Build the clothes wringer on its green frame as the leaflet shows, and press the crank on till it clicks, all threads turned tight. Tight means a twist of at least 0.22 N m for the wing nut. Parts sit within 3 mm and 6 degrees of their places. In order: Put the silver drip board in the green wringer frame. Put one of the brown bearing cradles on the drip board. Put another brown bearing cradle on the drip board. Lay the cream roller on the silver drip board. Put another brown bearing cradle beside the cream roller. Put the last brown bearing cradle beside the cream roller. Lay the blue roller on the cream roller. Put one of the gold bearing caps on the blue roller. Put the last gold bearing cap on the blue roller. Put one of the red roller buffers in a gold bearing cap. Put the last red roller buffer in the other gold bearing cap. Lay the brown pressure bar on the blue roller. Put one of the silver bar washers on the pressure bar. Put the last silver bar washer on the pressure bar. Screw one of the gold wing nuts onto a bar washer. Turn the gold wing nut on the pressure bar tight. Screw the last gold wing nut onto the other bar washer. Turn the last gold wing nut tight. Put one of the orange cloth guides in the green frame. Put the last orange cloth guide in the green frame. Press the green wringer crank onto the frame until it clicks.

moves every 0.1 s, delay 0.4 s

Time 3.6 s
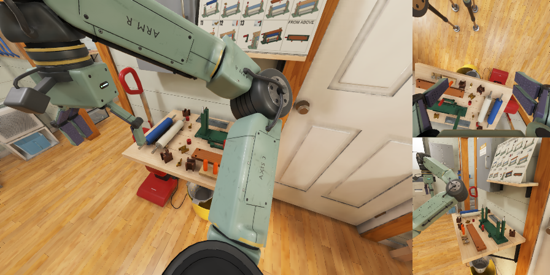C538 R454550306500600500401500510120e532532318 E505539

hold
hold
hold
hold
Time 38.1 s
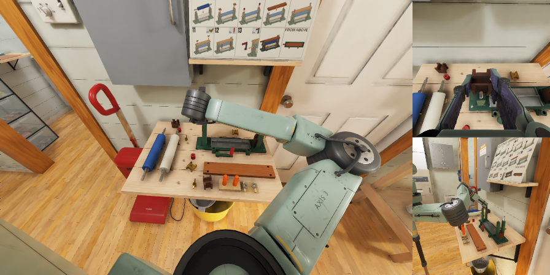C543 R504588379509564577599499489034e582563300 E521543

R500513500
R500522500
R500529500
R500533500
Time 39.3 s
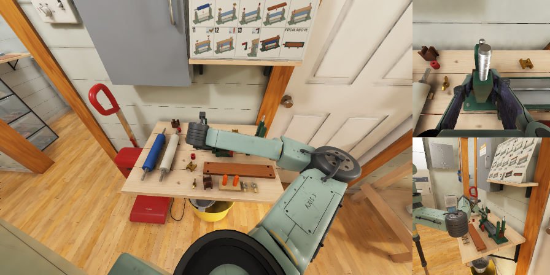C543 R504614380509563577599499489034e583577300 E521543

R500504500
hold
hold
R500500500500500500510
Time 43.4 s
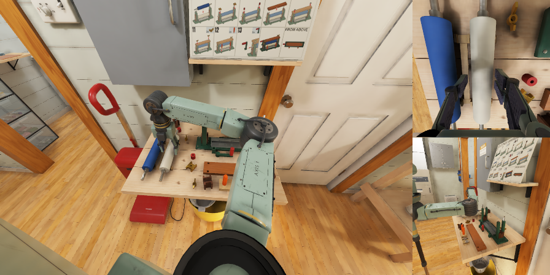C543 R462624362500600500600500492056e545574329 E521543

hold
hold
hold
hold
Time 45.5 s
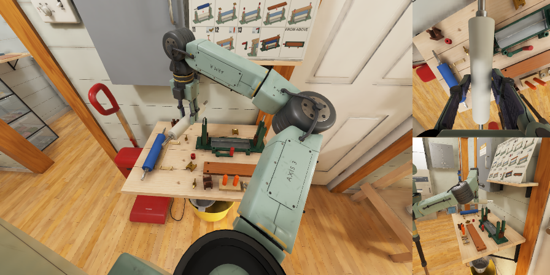C543 R490578367500600507584503446043e559547315 E521543

R560507514503538504500
R553515513502536504500
R539522510501531504500
R522526506501522502500
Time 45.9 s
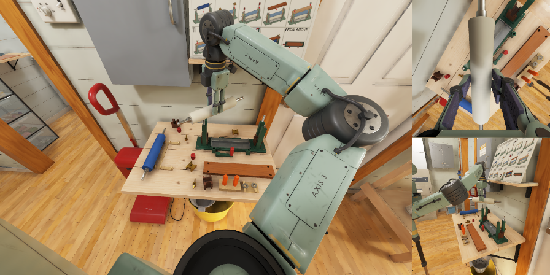C543 R517571372501599511546510411043e571543303 E521543

R507526502501511501500
R502526500
R499526500e506516501
R499528500
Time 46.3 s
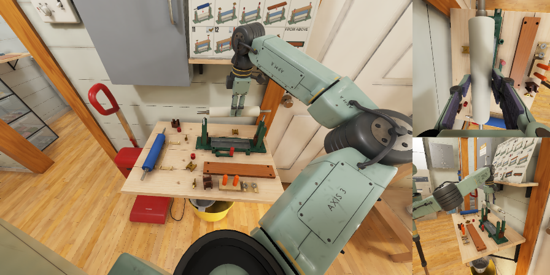C543 R537579376501599513497513401043e579546294 E521543

R500530500
R500530499
R500528499
R500523500
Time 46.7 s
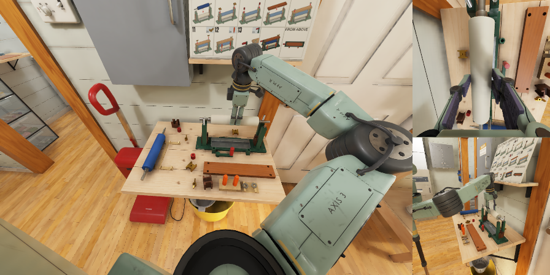C543 R538591377502599514491514401043e582551293 E521543

R500515499
R499509499
R500504500
R500501500
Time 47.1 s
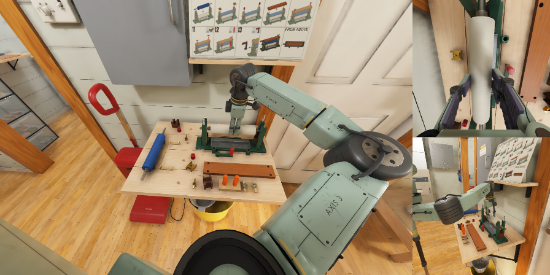C543 R538604377502599514491514401043e585558293 E521543

hold
R500499499
hold
hold
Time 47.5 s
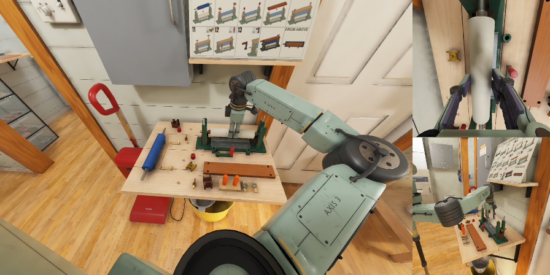C543 R538608377502599514491514401043e585560293 E521543

hold
R500501500
R500504501
R500508501
R500510500
R500510499
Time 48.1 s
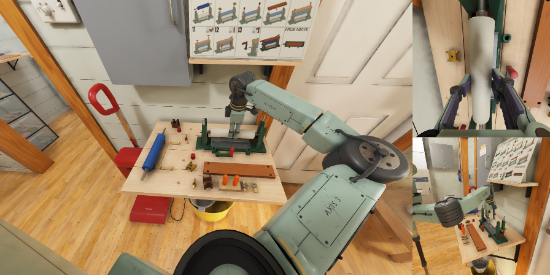C543 R538609377502599514491514401043e586560293 E521543

R500507499
R500504500
R500501500
R500500500
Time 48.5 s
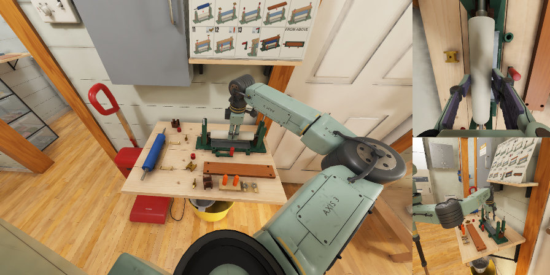C543 R538613377502599514491514401043e586562293 E521543

hold
hold
R500500500500500500510
R500500500500500500508
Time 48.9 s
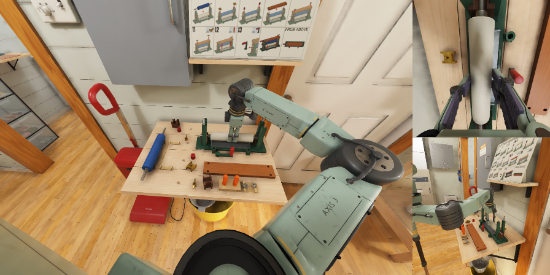C543 R538615377502599514492514401043e586563293 E521543

hold
hold
hold
hold
R499489498500498499494
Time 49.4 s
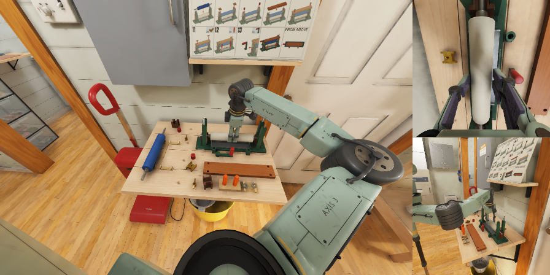C543 R538615377502599514492514401050e586564293 E521543

R498476494499494499500
R493466483497483498500
R487465472496472497500
R482472463495465496500e502491493
R479482460494462497500
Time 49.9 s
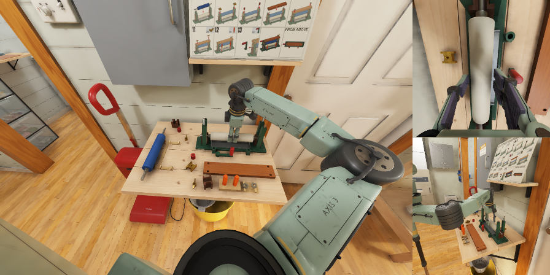C543 R538614377502599514493514401048e586563293 E521543

R477490460494461498500e501494495
R476495461493461498500e500487493
R475500461493461499500e499493497
R475506462493461500500
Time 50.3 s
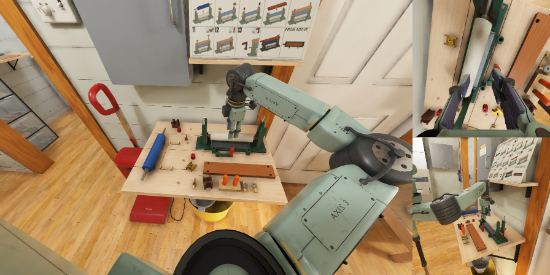C543 R533600366502600510528509404046e586557290 E521543

R474513461493460501500e500501501
R474518462494462501500e499500502
R475526461494464502500
R477532462494467503500
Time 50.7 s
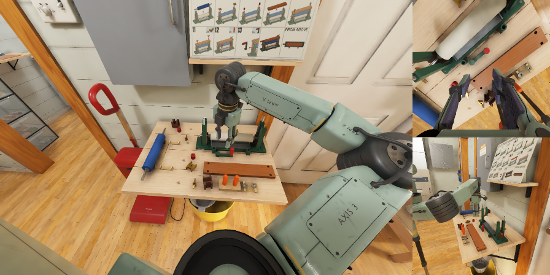C543 R523598350502600502576500434046e586553288 E521543

R484529470495476503500
R491521478497485502500
R496514487498492501500
R499509492499496500500
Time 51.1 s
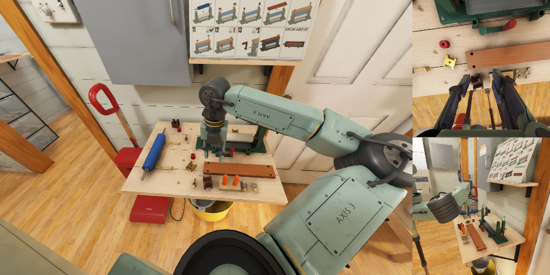C543 R513603336502600496598497479046e586556289 E521543

R499505495500498500500
R500503497500499500500
R500501499
hold
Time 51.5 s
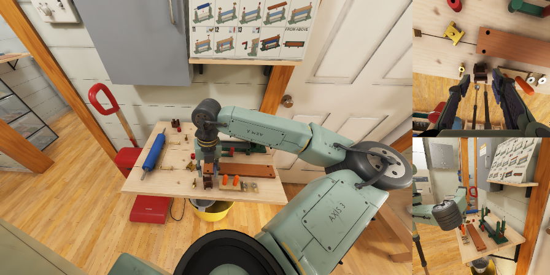C543 R507614324501600490599500511046e587563291 E521543

hold
R500511499500499501500
R501520498
R501521498
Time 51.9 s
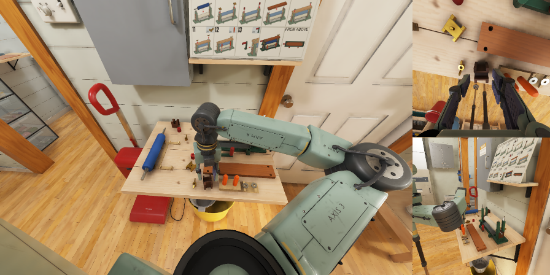C543 R506616322502599490599500514046e587564291 E521543

R500516498
R500510499499500500500
R500505500
R500502500500500500500
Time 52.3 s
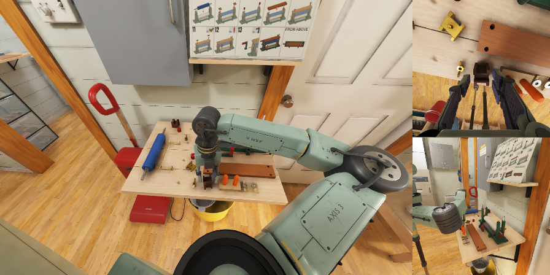C543 R507621321501599490599500515046e588566290 E521543

hold
hold
R500500500500500500480
hold
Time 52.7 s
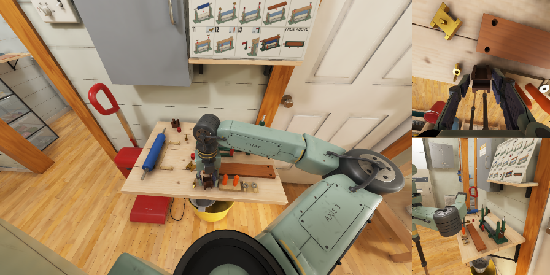C543 R507625321501599489599501515046e588568291 E521543

hold
hold
hold
hold
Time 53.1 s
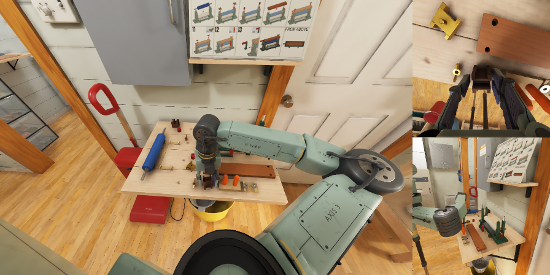C543 R507626321501599489599501515043e588568290 E521543

hold
hold
R500488500500497500500
R500473499501492501500
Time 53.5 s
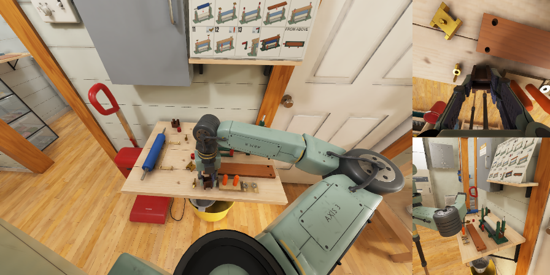C543 R507626321501599489599501515034e588568291 E521543

R500458496501481502500
R500449492501470503500e499474493
R499449491502465503500e497462488
R499454492502463503500e497471490
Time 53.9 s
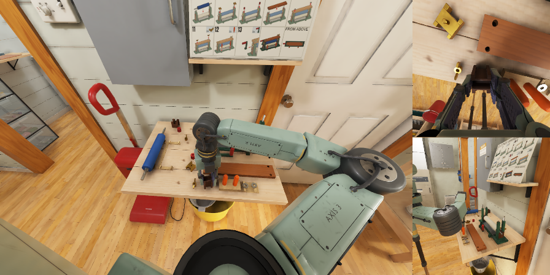C543 R507622321501599490598501518034e588567290 E521543

R499460496502461503500e497478492
R500466500501461502500e497486498
R500470505502461502500e496486498
R500473510502461502500e495492503
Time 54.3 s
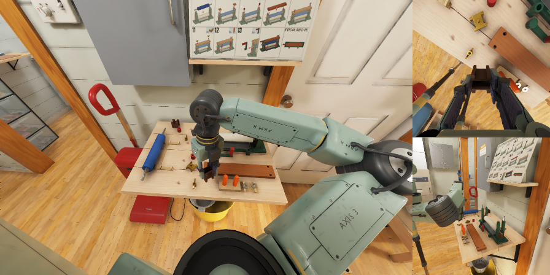C543 R506602318501600493582503557034e588557287 E521543

R501476516502462501500e494490504
R501478521502462500500e492494510
R500480527503462500500e490491510
R499483532503462500500e489495514
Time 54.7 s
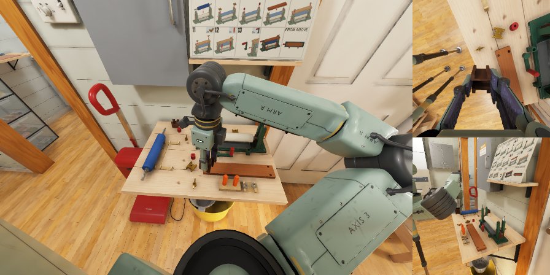C543 R506588319501600497538503592034e586550285 E521543

R499485538503462499500e487492514
R499486544503462499500e485495518
R498487551504461499500e481500525
R497489556504461498500e479496524
